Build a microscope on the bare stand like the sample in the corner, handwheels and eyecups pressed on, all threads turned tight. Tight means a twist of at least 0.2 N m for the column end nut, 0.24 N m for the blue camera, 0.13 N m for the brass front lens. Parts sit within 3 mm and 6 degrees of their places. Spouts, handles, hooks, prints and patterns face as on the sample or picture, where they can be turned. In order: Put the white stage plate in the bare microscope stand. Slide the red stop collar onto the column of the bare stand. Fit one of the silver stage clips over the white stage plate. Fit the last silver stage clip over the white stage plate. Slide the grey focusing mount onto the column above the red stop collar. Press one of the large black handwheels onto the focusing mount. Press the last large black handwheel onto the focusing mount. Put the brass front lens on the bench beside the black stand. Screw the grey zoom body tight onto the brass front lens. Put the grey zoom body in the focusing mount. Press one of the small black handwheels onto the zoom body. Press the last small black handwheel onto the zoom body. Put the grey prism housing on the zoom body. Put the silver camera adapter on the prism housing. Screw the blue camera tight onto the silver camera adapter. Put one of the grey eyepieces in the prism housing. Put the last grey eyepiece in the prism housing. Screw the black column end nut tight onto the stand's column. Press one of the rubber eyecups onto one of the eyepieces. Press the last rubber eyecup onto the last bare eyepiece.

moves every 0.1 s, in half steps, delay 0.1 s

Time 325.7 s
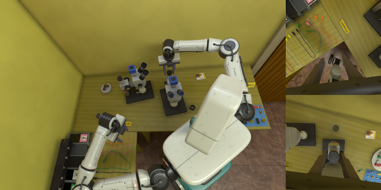C563 R511746411500600500596500527046e583672390 L439731302500600500543500590060e413683235

R500500500500384500500e502508503
R500500500501384502500
R500500500501384502500
R500502500500384500500
R500500500500386500500
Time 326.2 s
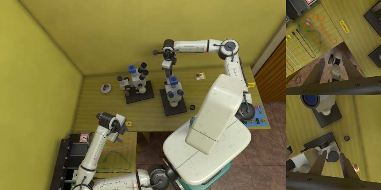C563 R511746411500600500520500598046e584676392 L439731302500600500543500590060e413683235

R500500500500386500500e501506502
R500500500500384500500
R499500498500384500500
R500502500500384500500
R500502500500384500500
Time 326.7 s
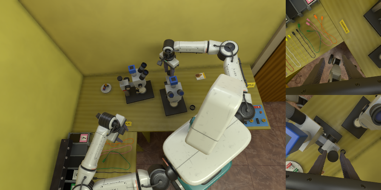C563 R511746411500600500422500562046e584679392 L439731302500600500543500590060e413683235

R500500500500386500500e503504500
R500500500500386500500
R500498500500384500500
R503500500500384500500
R501500502500384500500
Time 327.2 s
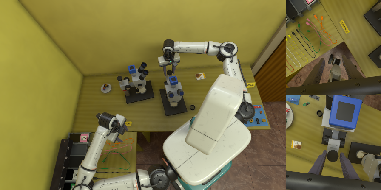C563 R511746411500600500414499449046e584681393 L439731302500600500543500590060e413683235

R500502500500392500496e500504500
R499500498501434502500
hold
R500498500500496500500
R500500500500500500496
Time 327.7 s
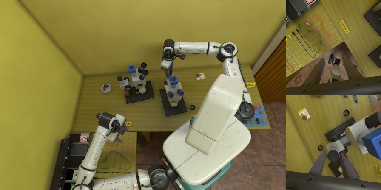C563 R511746411499600500450499413042e584682393 L439731302500600500543500590060e413683235

hold
R500502500500500500496
hold
hold
hold
R500504500499548498496
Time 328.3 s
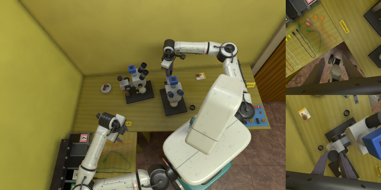C563 R511746411499600500450500413037e584682393 L439731302500600500543500590060e413683235

R500508500499598498500
R500510500500616500500
R500510500500616500500e502492499
R500510500499616498500e500490497
R500510500499618498500e500492497
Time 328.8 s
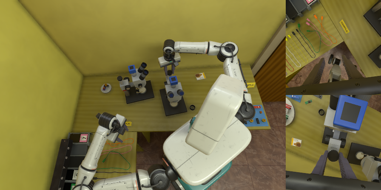C563 R511746411500600500400500496036e584680393 L439730302500600500543500590060e413683235

R499510498499618498500e500494497
R499510498497616500500e499494498
R499510498498616501500
R497510500500616500500
R497510500497616500500
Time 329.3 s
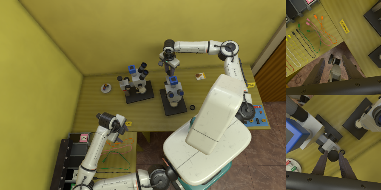C563 R511746411500600500451500587036e584677392 L439730302500600500543500590060e413683235

R497510500498618501500
R497510500500618500500e498488497
R497510500500616500500e496484495
R498510501500616500500e498490497
R497510502500618500500e498492497
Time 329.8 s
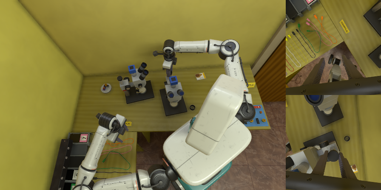C563 R511746411500600500555500584036e584674391 L439731302500600500543500590060e413683235

R497510502500618500500e496488495
R497510502500616500500
R498510501500616500500
R498510501500618500500
R500510503500618500500
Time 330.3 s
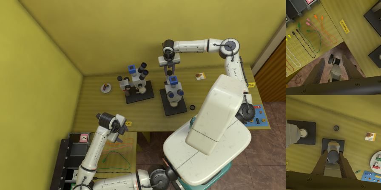C563 R511746411500600500599500489036e583671390 L439730302500600500543500590060e413683235

R500510503500616500500e495484494
R500510503500616500500e492482493
R500508503500618500500e495484494
R500506503500618500500e495484494
R500502503500608500500
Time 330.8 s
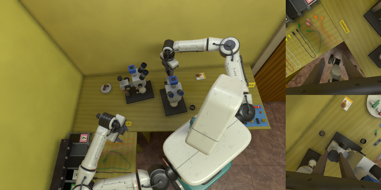C563 R511746411500600500536500407036e581666388 L439730302500600500543500590060e413683235

R501502502500568500500
R501500502500526500500
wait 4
R501500502500500500510
hold
hold
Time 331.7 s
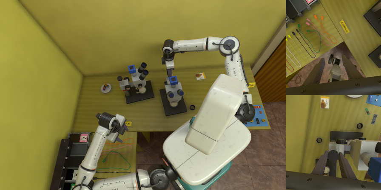C563 R511746411500600500506500400036e581665387 L439731302500600500543500590060e413683234

hold
hold
hold
R499500498500474500500
R499500498500430500500
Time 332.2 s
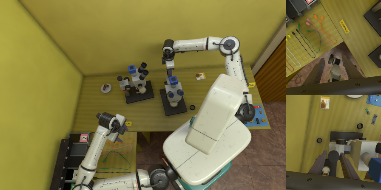C563 R511746411500600500514500401046e581665387 L439731302500600500543500590060e413683235

R499502498500400500500
R498502501500390500500
R498500501500388500500
R500500500500390500500e505512504
R500500500500390500500
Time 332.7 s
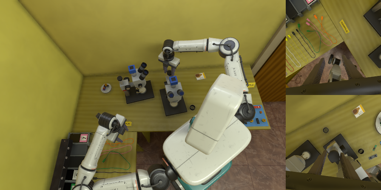C563 R511746411500600500591500459046e582670389 L439731302500600500543500590060e413683234

R500500500500388500500
R500500500498388501500
R500500500498388501500
R500500500500390500500e502508503
R500500500501390502500
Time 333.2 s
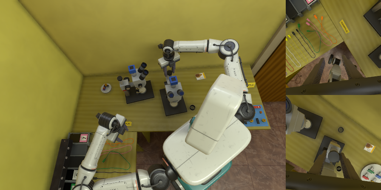C563 R511746411500600500581500559046e583674391 L439730302500600500543500590060e413683235

R499500498501388502500
R500502500500388500500
R500500500500388500500
R500500500500388500500e501508502
R500500500500390500500
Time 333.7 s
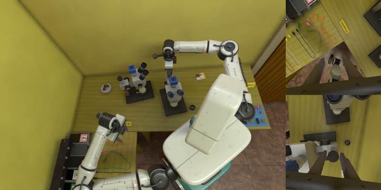C563 R511746411500600500488500599046e584677392 L439731302500600500543500590060e413683235

R499500498500390500500
R500500500500388500500
R500500500500388500500e503504500
R500500500500390500500
R500500500500388500500
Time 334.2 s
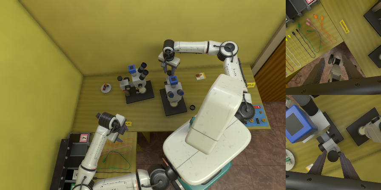C563 R511746411500600500408500538046e584679392 L439731302500600500543500590060e413683235

R500500500500388500500
R500500500500390500500
R500500500500414500496
R500500500500458500500
hold
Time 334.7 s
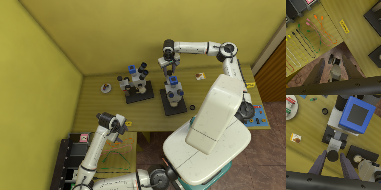C563 R511746411500600500409500459046e584682393 L439731302500600500543500590060e413683235

hold
R500500500500500500496
hold
R500500500500500500496
hold
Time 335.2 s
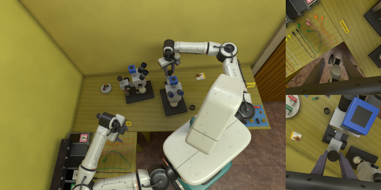C563 R511746411500600500409500458036e584682393 L439731302500600500543500590060e413683235

R497500500500500500496
hold
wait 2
R499502498500548500500e499490498
R500502500500596500500
R500504500500612500500
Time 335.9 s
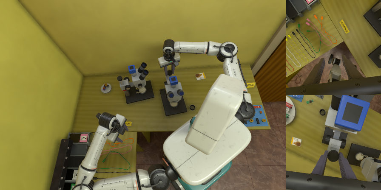C563 R511746411500600500400500493036e584680393 L439730302500600500543500590060e413683235

R500504500500612500500
R499504498500614500500e498488497
R497502500500616500500
R498502501500618500500
R498502501498616501500
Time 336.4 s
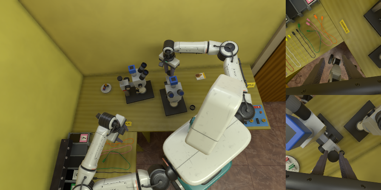C563 R511746411500600500444500583038e584678392 L439731302500600500543500590060e413683235

R500502503500618500500
R501502502500618500500e499482496
R501500502500618500500
R500500500500616500500
R500500500500616500500
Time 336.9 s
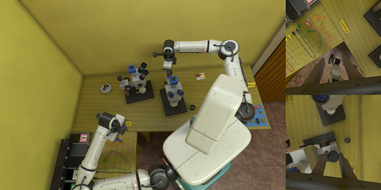C563 R511746411500600500546500589038e584675391 L439731302500600500543500590060e413683235

R500500500500618500500
R500500500500616500500
R500500500498616501506e496484495
R500500500499616498506
R500500500500618500500
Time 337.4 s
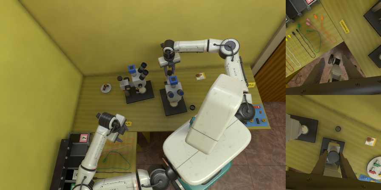C563 R511746411500600500600500502037e583671390 L439730302500600500543500590060e413683235

R499500498500618500500
R499500498500610500500
R498500501500568500500
R498500501500526500500
hold
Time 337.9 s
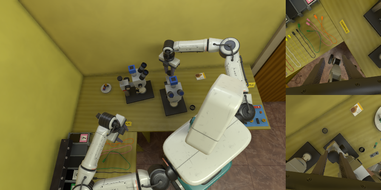C563 R511747411500600500575500434036e582669389 L439731302500600500543500590060e413683235

R498500501500502500506
hold
hold
R498500501500502500510
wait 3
R500500500500500500500
hold
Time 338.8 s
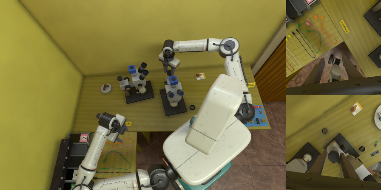C563 R511747411500600500575500434046e582669389 L439731302500600500543500590060e413683235

R500500500500474500500e502498499
R500500500500430500500
R502500499500400500500
R502500499500392500500
R500502500500390500500
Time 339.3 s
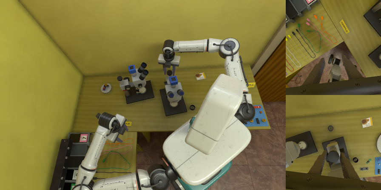C563 R511746411500600500600500493046e583672390 L439731302500600500543500590060e413683235

R500500500500390500500e502510503
R500500500500416500496
R500500500500460500500
hold
R500500500498500501496
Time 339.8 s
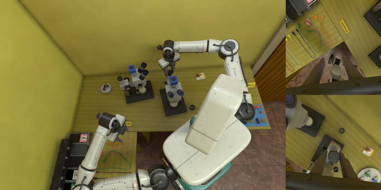C563 R511747411500600500586500551042e583673391 L439731302500600500543500590060e413683235

hold
R500500500500500500496
hold
R500500500500500500496
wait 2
R500502503500546500500
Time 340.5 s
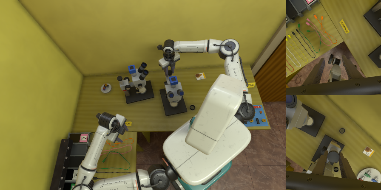C563 R511747411500600500586501551036e584674391 L439731302500600500543500590060e413683235

R500502503500592500500
R500502503500608500500
R501502502500610500506e495482494
R500502500499612498500
R499502498499604498500
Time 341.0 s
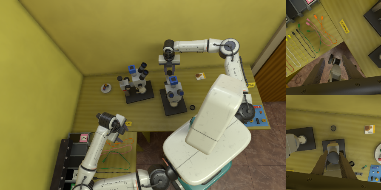C563 R511747411500600500596500471037e583670390 L439731302500600500543500590060e413683235

R499502498500566500500
hold
R498500501500506500506
hold
R498500501500500500506
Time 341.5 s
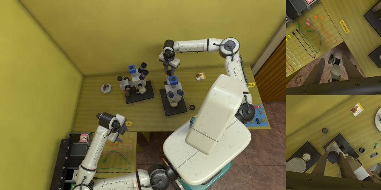C563 R511747411500600500577500436036e583669389 L439731302500600500543500590060e413683235

hold
hold
hold
hold
R498500501500500500504
hold
hold
R498500501500500500510
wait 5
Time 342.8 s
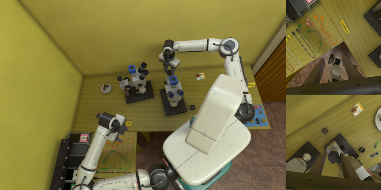C563 R511747411500600500577500436046e582669389 L439731302500600500543500590060e413683235

R502500499500476500500
R499500498500434500500
R499500498500404500500
R500500500501394502500
R500500500501394502500e505508504
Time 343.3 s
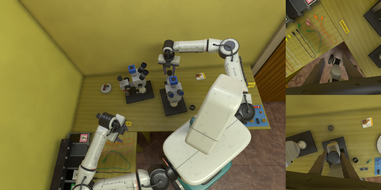C563 R511747411500600500600500494046e583672390 L439731302500600500543500590060e413683235

R500500500500394500500
R500502500500418500494
R500502500500460500500
hold
hold
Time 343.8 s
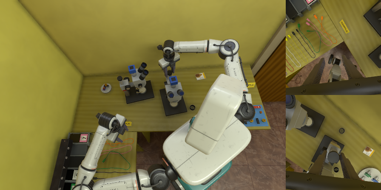C563 R511747411500600500587500550046e583674391 L439731302500600500543500590060e413683235

hold
R500500500500500500494
hold
R500500500500500500494
hold
R500500500500500500494
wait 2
R500502500500546500500
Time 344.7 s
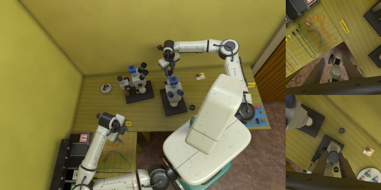C563 R511747411500600500587500550036e583674391 L439731302500600500543500590060e413683235

R500502500500592500500
R500502500500610500504e496484495
R498502501500612500500
R500502500500612500500
R500502500500606500500
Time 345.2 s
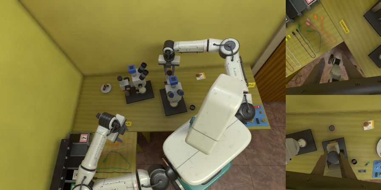C563 R511747411500600500592500461037e583671390 L439731302500600500543500590060e413683235

R498502501500566500500
R500502500500526500500
hold
R498500501500504500504
hold
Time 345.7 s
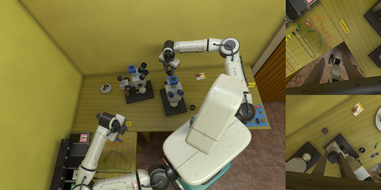C563 R511747411500600500577500436036e583670389 L439731302500600500543500590060e413683235

hold
R498500501500502500490
hold
hold
R498502501500544500500
R498502501500580500500e495486494
R498502501500564500500
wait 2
